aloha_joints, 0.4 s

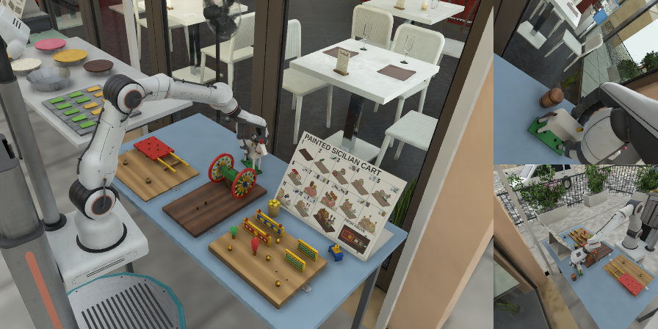R joints -8 22 93 -47 43 23, 738 21 80, -3 -25 -97, 99 -12 0, 34, tips 21 37 177, 34 92 179, 9 92 178, -14 57 94, -31 55 85. Torso joints 386. Base. Camera -170 -1114 1048, 50 64 -59, 80 -59 3
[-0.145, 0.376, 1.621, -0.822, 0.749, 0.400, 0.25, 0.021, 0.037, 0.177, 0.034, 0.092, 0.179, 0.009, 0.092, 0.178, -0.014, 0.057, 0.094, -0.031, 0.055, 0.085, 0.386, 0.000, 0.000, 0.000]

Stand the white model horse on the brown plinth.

[-0.145, 0.376, 1.621, -0.822, 0.749, 0.400, 0.11, 0.024, 0.070, 0.166, 0.032, 0.075, 0.173, 0.008, 0.078, 0.172, -0.014, 0.057, 0.090, -0.030, 0.056, 0.081, 0.386, 0.000, 0.000, 0.000]
